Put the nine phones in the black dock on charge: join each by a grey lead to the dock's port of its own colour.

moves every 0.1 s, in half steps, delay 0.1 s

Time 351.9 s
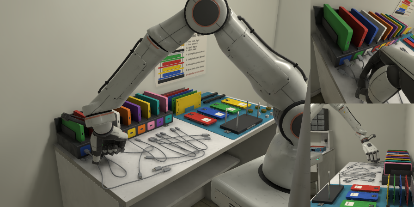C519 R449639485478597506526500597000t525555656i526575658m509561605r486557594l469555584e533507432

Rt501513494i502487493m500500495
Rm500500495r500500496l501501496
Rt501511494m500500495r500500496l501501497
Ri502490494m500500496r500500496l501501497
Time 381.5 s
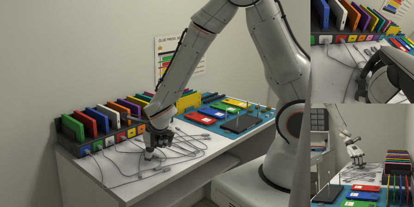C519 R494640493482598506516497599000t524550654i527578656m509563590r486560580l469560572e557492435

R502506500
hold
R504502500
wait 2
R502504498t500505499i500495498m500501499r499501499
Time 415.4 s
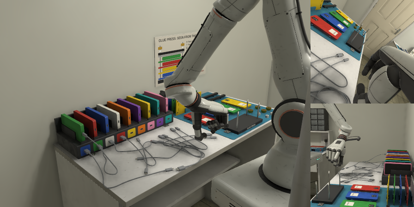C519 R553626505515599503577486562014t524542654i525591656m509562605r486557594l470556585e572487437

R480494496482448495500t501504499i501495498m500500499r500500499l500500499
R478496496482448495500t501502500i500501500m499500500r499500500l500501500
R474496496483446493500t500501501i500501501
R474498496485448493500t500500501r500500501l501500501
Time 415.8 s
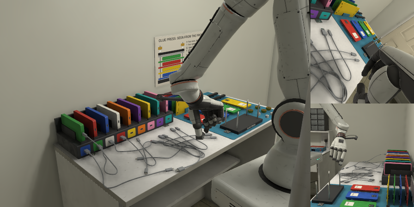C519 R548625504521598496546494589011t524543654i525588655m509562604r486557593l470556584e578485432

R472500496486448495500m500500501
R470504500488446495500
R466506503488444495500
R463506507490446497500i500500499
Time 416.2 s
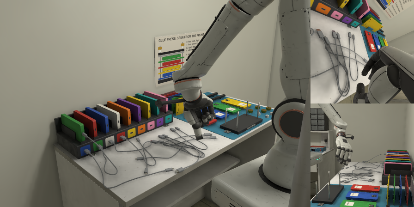C519 R542625503529596495506503600012t524543655i525590657m509562605r486557594l470556585e581484430

R461506511494446500500
R459510511496446502500
R459510511496444504500
R457510509496444506500
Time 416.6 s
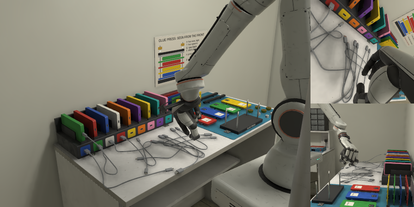C519 R534627505533594503466509593012t524543655i525591656m509562606r486557594l470556585e581484430

R459510507495444510500
R462508499493446511500
R464504493493448513500
R471500492493456515500
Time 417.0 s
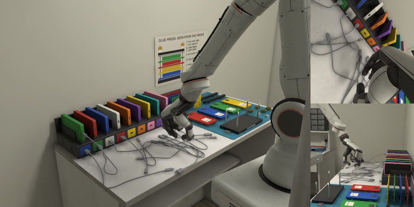C519 R524629507526596512430511570012t524543655i525591656m509562606r486557594l470556585e582484432

R485500489493468511500
R491498487493476509500
R491496487493480507500
R491498487493476507500
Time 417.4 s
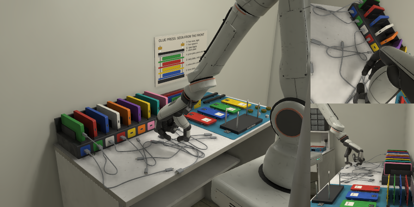C519 R519630505516598514412507548012t524543655i525591656m509562606r486557594l470556585e582485433

R489500481491464509500
R486498475491452509500
R484496475491446509500
R484496479491444507500
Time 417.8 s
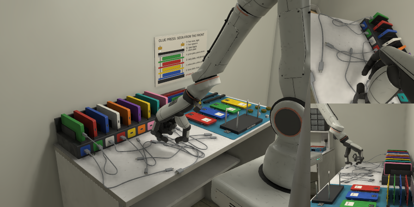C519 R516630500507599512403504522012t524543655i525591656m509562606r486557594l470556585e583485436

R481498484492444505500
R479500490494444504500
R479502492494446502500
R478502494494446502500
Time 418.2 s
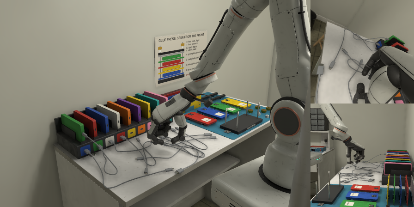C519 R511629496499600509402501479012t524543655i525591656m509562606r486557594l470556585e579487444

R478504494494444500500
R480504494496444498500
R480504494496444498500
R480504494496444498500
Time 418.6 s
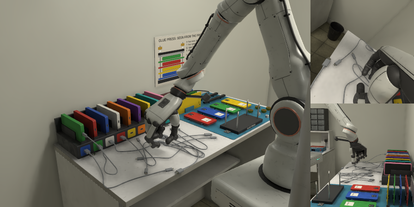C519 R506630495497600506419501441012t524543655i525591656m509562606r486557594l470556585e572492454

R482506497494444496500
R482506495496446494500
R486506495497446492500
R491508493497446492500
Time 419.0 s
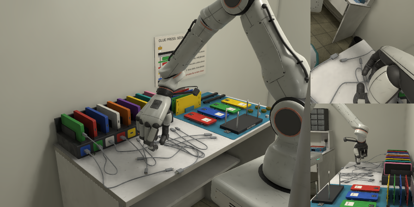C519 R502631494498600502451501413012t524543655i525591656m509562606r486557594l470556585e562500461

R492510495497446490500
R494512496497448488500
R496510498497456488500
R500508498497466490500
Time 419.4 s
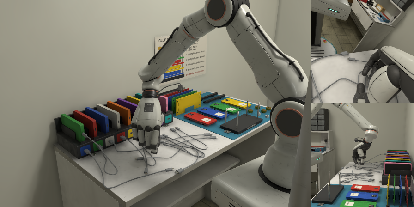C519 R501633493506600500490501401012t524543655i525591656m509562606r486557594l470556585e552508465

R500502500498482496500
hold
hold
R502498498
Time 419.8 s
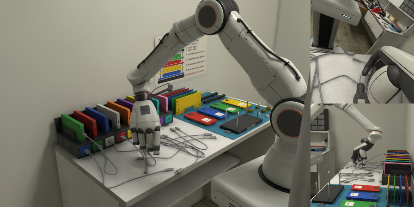C519 R501635493510600500506500400012t524543655i525591656m509562606r486557594l470556585e547512466

hold
hold
R516508497
R539524495
R541532493
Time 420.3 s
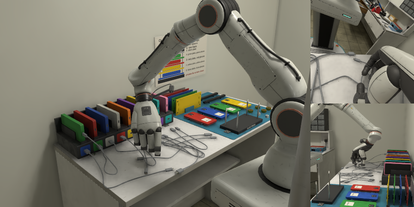C519 R503636492510600500506500400012t524543655i525591656m509562606r486557594l470556585e547511466

R524528496502500500500
R506520498
R502514500
R502510500
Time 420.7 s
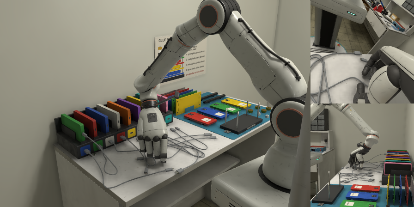C519 R507642492510600501506500400012t524543655i525591656m509562606r486557594l470556585e548512467

R502508500
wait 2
R502502498t500502501i500498501
R500502498t500504501i500496501
R500504498498500502500t500504500
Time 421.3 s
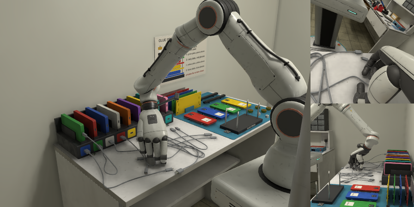C519 R507643492510600501506501400011t525544654i525590656m509562606r486557594l470556585e548513468

R500504498t499503500i500495500
R502502498t499502500i500495500
hold
Rt500502501i500496501
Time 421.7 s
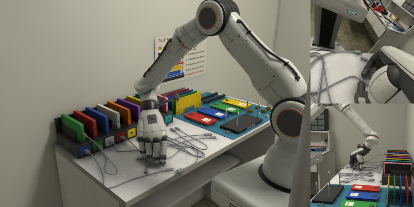C519 R506643492509600500506500400004t524548654i525584656m509562605r486557594l470556585e548513468

Rt500503501i500496501
Rt500503500i500496500
Rt500504500i501495500
Rt500504500i501495500
R504500500
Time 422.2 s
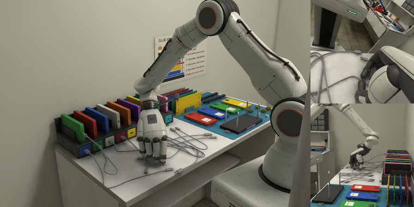C519 R506643492509600500506500400000t524552654i526580656m509562605r486557594l470556585e548513468

Rt500503500i500496500
R502500498t500504500
hold
Rt500504500i500496499
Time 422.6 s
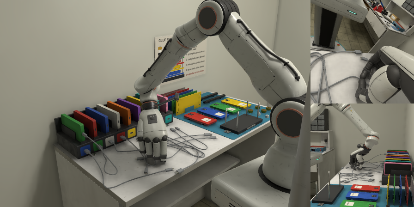C519 R506643492509600500506500400000t524556654i527575656m509562605r486557594l470556585e548513468

Rt500504500
Rt500501499i500499499
R504502498t501504498i501496498m500500498r500500498l500500498
R512498503t501507496i501492496m500499495r500500496l500500496
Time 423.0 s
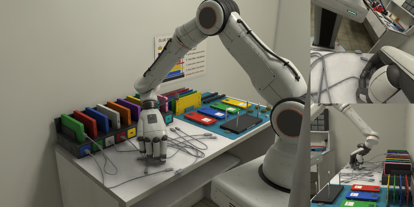C519 R506643492509600500506500400000t524556655i526575657m509562605r486557594l470556585e548513468

R524492506t502511494i502488494r500500496l501500496
R538490503500506500500m500500495r500500496l501501496
R544492500500514500500m500500495r500500496l501501496
R549492494500522500500r500500496
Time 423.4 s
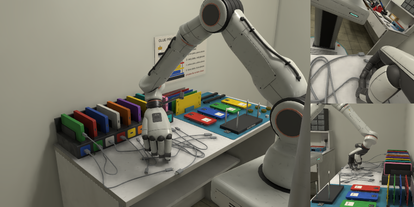C519 R512642492509600500503500400000t524556655i527574657m509561599r486557589l470556580e550511468

R549490490500528500500m500500496r500501496l500501497
R543488483500532500500m500500496r500501496l500501497
R538488479500536500500m500500496r500501496l500501497
R528494478500536500500m500501496r499501496l500501497
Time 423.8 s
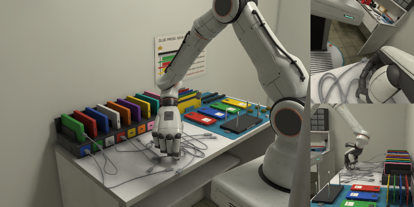C519 R521640490509600498481500402000t524556655i527574657m509561594r486558584l470558576e559504466

R518502479500536500500m500501497
R507510485500536500500m500502498r499502498l500501498
R503514490500534500500m500502498
R502510496500522500500r500502499
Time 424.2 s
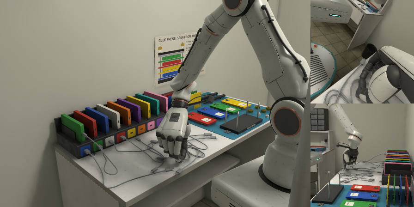C519 R524642486508600496455500411000t524556655i527574657m509563590r486559580l469559573e565500464

Rr500502499
hold
hold
hold
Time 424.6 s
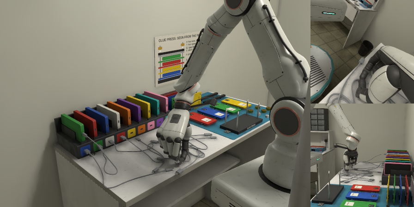C519 R524643486508600495449500414000t524556655i527574657m509564589r486561579l469559572e566500464

hold
R500498498
hold
hold
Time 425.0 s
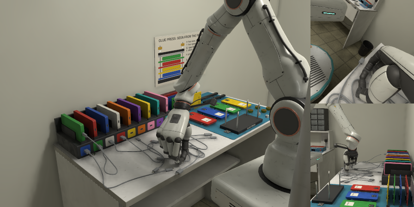C519 R524642486508600496449500414000t524556655i527574657m509564589r486561579l469559572e566500464

hold
R502480500
R502458504500502500500
R499442512500510500500
R498438522498518500500
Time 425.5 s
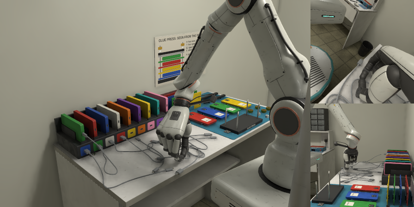C519 R524638486508600496449500414000t524556655i527574657m509564589r486561579l469559572e568498462

R499450532498526500500
R499470536500532500500
R502502524500532500500
R505524508500528500500
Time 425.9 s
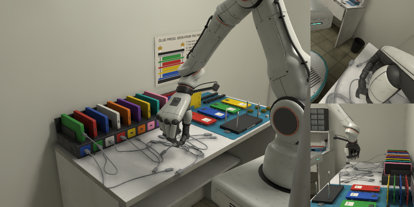C519 R524628492507600494434500425000t524556655i527574657m509564589r486561579l469559572e573494458

R509544491500520500500
R511552483502512500500
R514552479
R514546479
